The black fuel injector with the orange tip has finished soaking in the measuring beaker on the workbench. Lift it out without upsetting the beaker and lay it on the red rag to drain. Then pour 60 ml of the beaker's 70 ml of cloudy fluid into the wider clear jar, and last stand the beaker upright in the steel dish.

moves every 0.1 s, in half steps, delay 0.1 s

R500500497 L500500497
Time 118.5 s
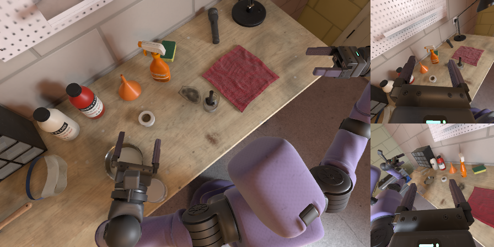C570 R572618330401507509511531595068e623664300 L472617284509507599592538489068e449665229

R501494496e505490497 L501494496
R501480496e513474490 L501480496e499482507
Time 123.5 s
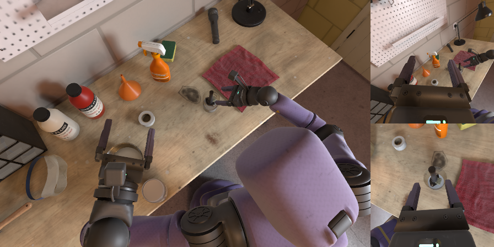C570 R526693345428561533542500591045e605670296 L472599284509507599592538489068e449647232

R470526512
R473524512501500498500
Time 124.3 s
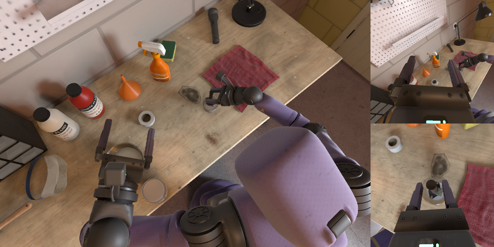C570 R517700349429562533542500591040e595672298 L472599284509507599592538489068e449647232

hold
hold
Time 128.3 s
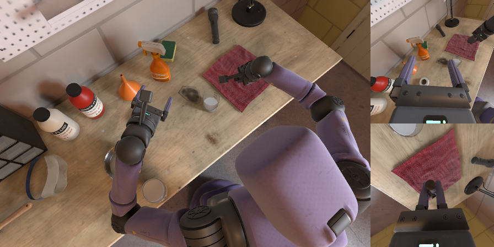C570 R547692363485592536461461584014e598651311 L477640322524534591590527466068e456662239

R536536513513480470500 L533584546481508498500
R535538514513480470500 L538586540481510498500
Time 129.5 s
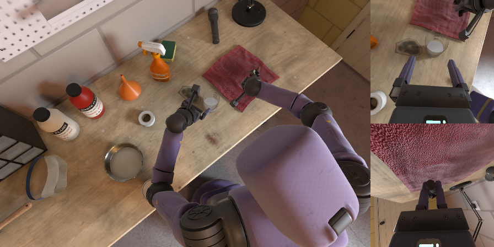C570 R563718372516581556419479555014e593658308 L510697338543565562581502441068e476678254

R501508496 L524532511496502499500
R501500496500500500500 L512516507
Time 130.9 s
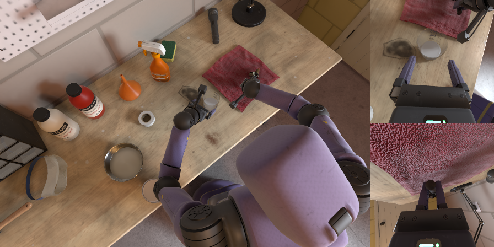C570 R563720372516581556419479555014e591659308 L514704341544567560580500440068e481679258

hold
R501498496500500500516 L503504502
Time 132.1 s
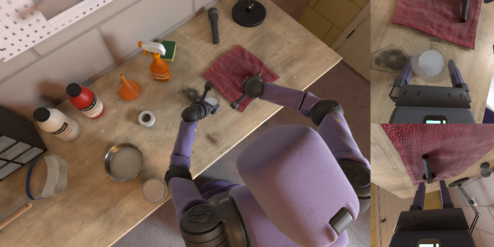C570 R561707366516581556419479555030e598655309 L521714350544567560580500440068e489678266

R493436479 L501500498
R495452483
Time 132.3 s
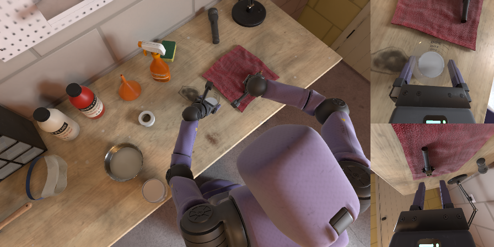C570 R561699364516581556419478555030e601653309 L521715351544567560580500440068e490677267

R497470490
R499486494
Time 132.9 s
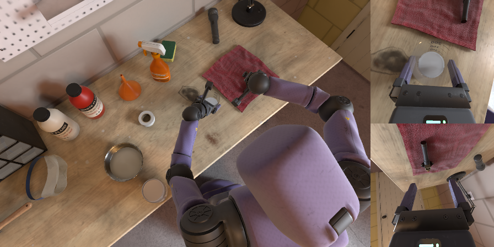C570 R560694362516582556419479555068e602650310 L521715351544567560580500440068e490677267

L501498496500500500497
L500498497
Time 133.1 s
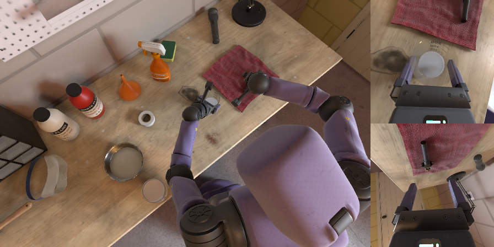C570 R560694362516582556419479555068e602650310 L521715351544567560580500440066e490677267

L500498497500500500497
hold
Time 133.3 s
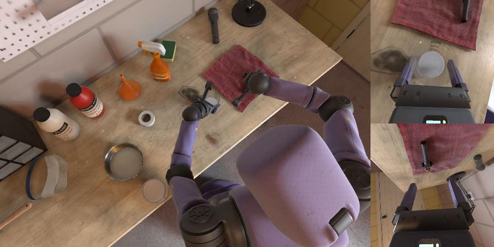C570 R560694362516582556419479555068e602650310 L521715351544567560580500440066e490677267

hold
hold
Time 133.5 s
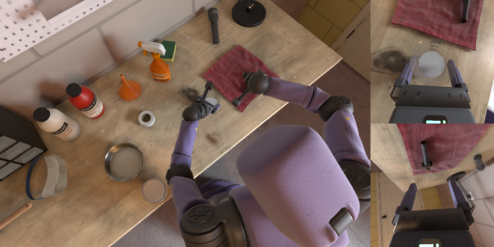C570 R560694362516582556419479555068e602650310 L521715351544567560580500440066e490677267

L498488496
L498478496
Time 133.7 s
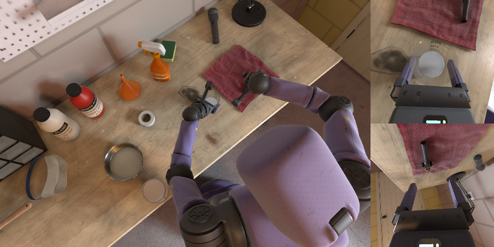C570 R560694362516582556419479555068e602650310 L521715351544567559580500440066e490677267

L501464496
L501454496501500498497
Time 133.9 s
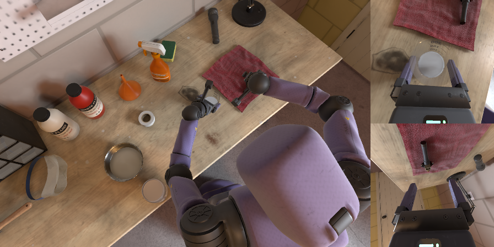C570 R560694362516582555419479555068e602650310 L521712351544567559580500440066e490677267

L500460497
L500474497
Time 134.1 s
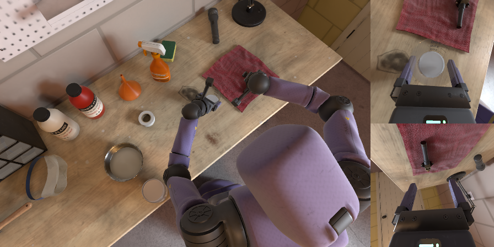C570 R560694362516582556419479555068e602650310 L521707351544567560580500440066e488677267

L500486497
hold
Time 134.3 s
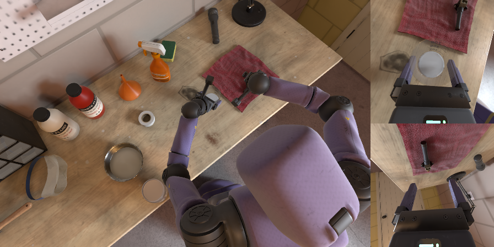C570 R560694362516582556419479555068e602650310 L521705351544567560580500440066e488676267

hold
hold
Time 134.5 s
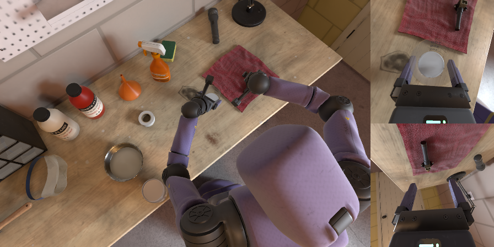C570 R560694362516582555419479555068e602650310 L521705351545567560580500440066e488676267

hold
hold
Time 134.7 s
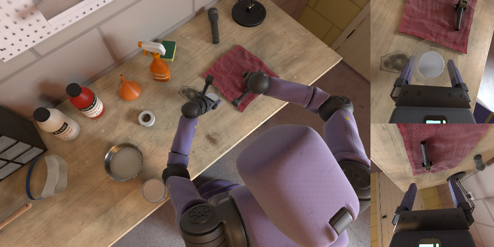C570 R560694362516582556419479555068e602650310 L521705351545567560580500440066e488676267

L493496489
L484494482502502501500
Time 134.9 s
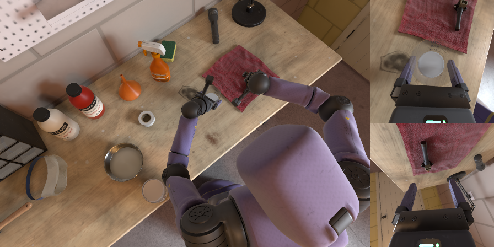C570 R560694362516582556419479555068e602650310 L521705351545567560580500440066e488676267

L469494468502502504500e482508478
L456492455503502505500
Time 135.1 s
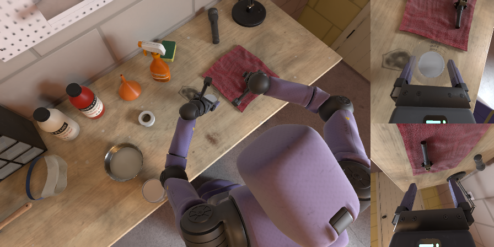C570 R560694362516582555419479555068e602650310 L518704348544567560580501440066e486677265

L440490443508504506500
L429488435507506508500
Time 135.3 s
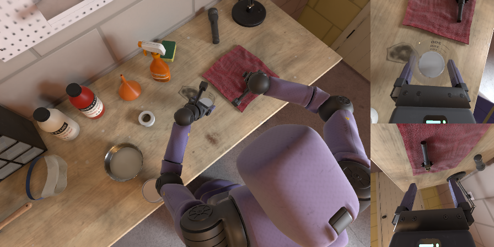C570 R560694362516582555419479555068e602650310 L513704343543567561579504439066e483678261

L423488430507506508500
L423490430508504509500
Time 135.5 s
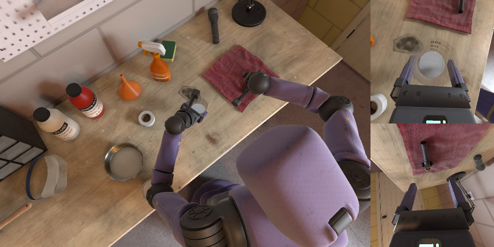C570 R560694362516582556419479555068e602650310 L505702336543566562578508437066e476678253

L424490428508504509500
L424488428507506508500
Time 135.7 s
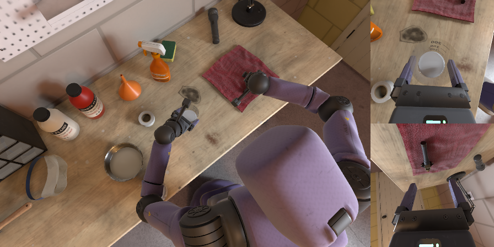C570 R560694362516582556419479555068e602650310 L496701328541566563576513437066e470676245

L423488430507506508500
L423490430507504511500e464456429
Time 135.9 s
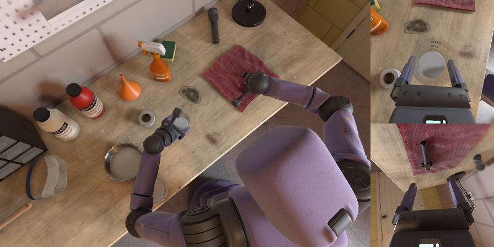C570 R560694362516582556419479555068e602650310 L488700320541565564574517435066e464672236

L424490428507504511500e473452431
L424488428508506509500e479448436
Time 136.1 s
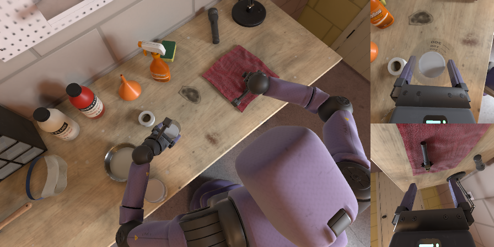C570 R560694362516582556419479555068e602650310 L479699312539565565573521435066e459667227

L424488428508506509500e488456440
L424488428507504511500e502474446
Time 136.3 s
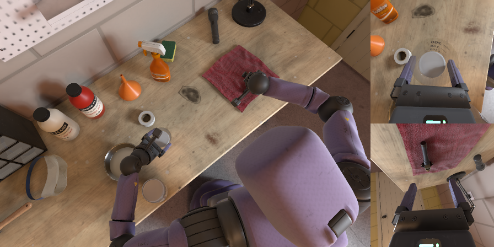C570 R560694362516582556419479555068e602650310 L470698305539564566570526434066e457661219

L426488429507504511500
L429488429510504510500
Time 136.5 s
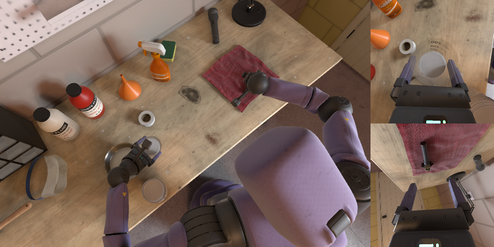C570 R560694362516582556419479555068e602650310 L462696297538564567568530433066e457658212

L436486429515504514500
L449484432520504520500
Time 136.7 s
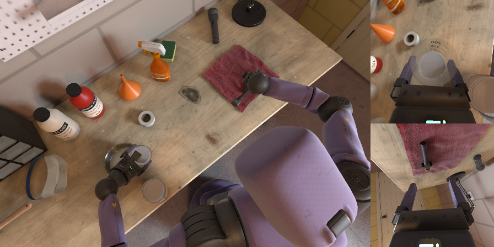C570 R560694362516582556419479555068e602650310 L454695289537562569566536433066e460658207

L474486446521502524500
L497488462526500525500
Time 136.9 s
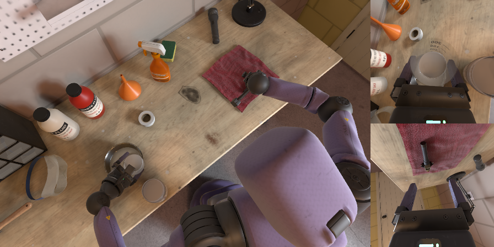C570 R560693362516582556419479555068e602650310 L449693282533559574561546436066e464660202

L511488473526500525500
L517488478526500525500
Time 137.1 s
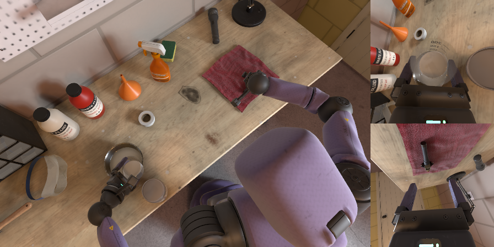C570 R560694362516582556419479555068e602650310 L449692279527554579556558441066e470662198

L518486481526500525500
L516484482524500524500
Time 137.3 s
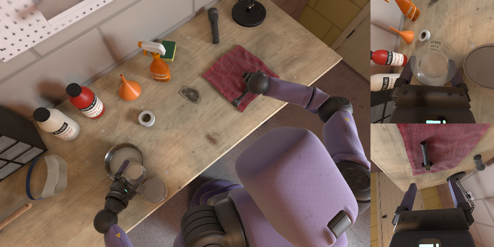C570 R560694362516582556419479555068e602650310 L451691277522549584550569447066e476665194

L515486484521500519500
L514488488516500515500
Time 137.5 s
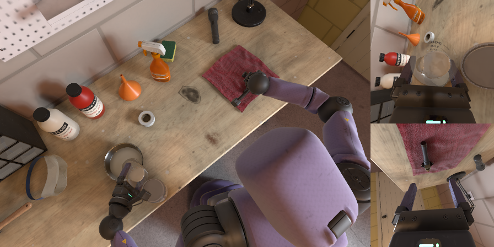C570 R560694362516582556419479555068e602650310 L453689275518543589543578454066e482667192

L509490492511500511500
L507494495508500506500
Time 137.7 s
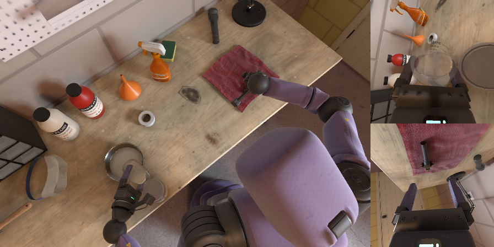C570 R560694362516582556419479555068e602650310 L454688274515539591539582458066e486669192

hold
hold
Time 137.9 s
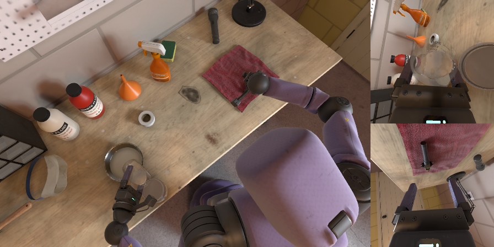C570 R560694362516582556419479555068e602650310 L454688274515537592537584460066e488670192

hold
hold
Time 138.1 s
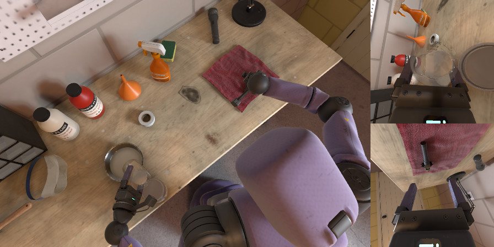C570 R560694362516582556419479555068e602650310 L454688274515537592537584460066e488670192

hold
L504498498
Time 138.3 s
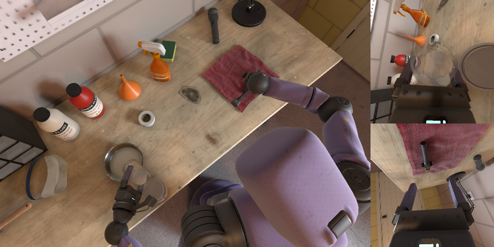C570 R560694362516582556419479555068e602650310 L454688274515537592537584460066e488670192

hold
hold
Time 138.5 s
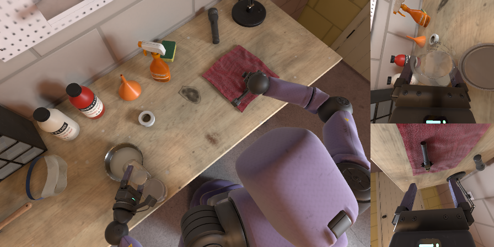C570 R560694362516582556419479555068e602650310 L454688274515537592538584460066e488670192

hold
hold
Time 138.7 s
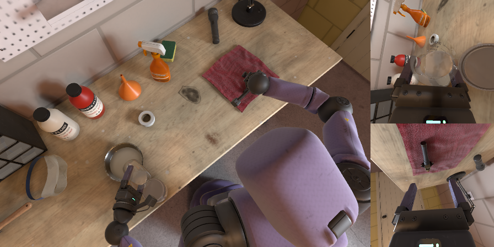C570 R560694362516582556419479555068e602650310 L454688274515537592538584460066e488670192

hold
hold
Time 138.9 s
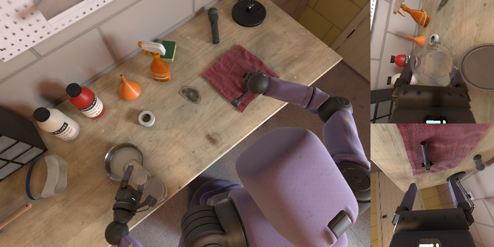C570 R560694362516582556419479555068e602650310 L454688274515537592538584460066e488670192

hold
hold
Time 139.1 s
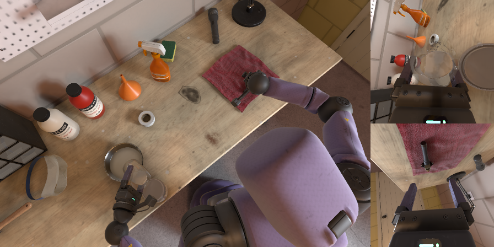C570 R560694362516582556419479555068e602650310 L454688274515537592538584460066e488670192

hold
hold
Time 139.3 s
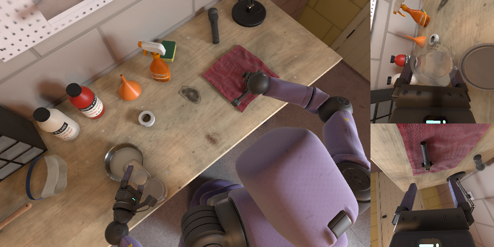C570 R560694362516582556419479555068e602650310 L454688274515537592538584460066e488670192

hold
hold
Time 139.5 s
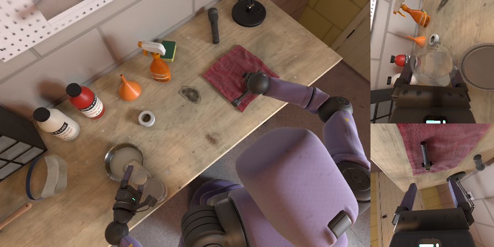C570 R560694362516582556419479555068e602650310 L454688274515537592538584460066e488670192

hold
L504496498503500502500
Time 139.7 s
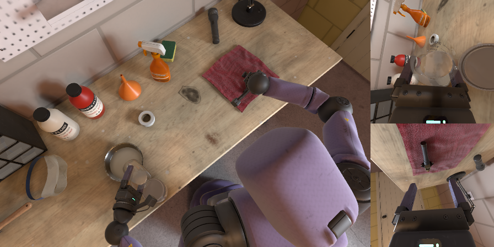C570 R560694362516582556419479555068e602650310 L454688274515537592538584460066e488670192

L504496498506500505500
L505496497508500509500
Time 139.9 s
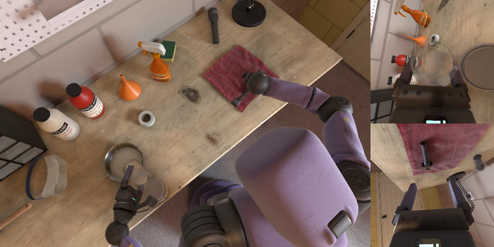C570 R560694362516582556419479555068e602650310 L454688274514536592537585462066e489670192

L507496495511498511500
L505494497511498511500
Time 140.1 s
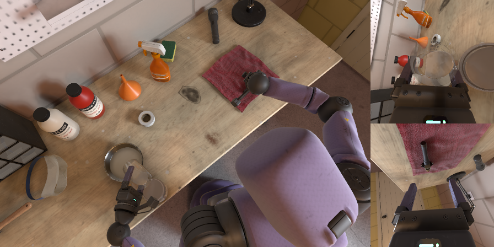C570 R560694362516582556419479555068e602650310 L455687274513533594533587465066e490671192

L505494497510500510500
L505496497509500507500
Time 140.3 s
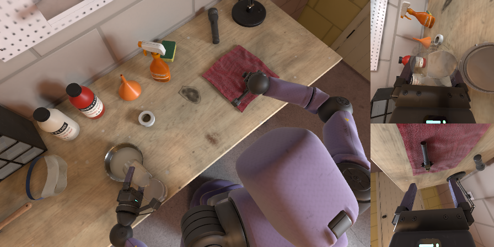C570 R560694362516582556419479555068e602650310 L455687273511529595530590469066e493673192

L502498497509500507500
L502498497507500508500
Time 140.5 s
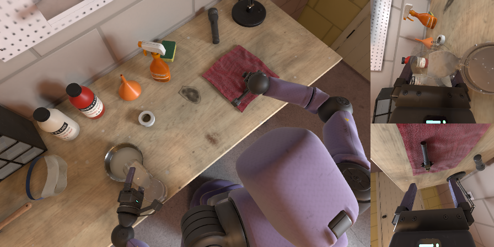C570 R560694362516582556419479555068e602650310 L456687273510526596527592472066e495674193

L502496497507500508500
L505496497508500506500
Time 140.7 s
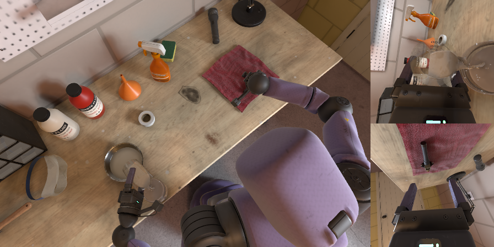C570 R560694362516582556419479555068e602650310 L456687273510524597525593474066e496674193

L505496497508500506500
L502496497507500508500
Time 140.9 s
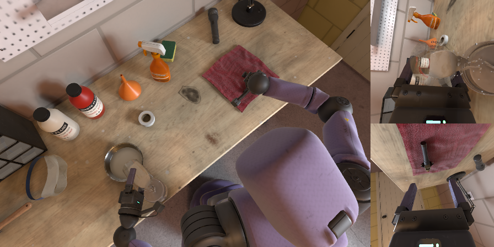C570 R560694362516582556419479555068e602650310 L456686273509521597522595477066e497675194

L502498497507500508500
L504498495507500508500
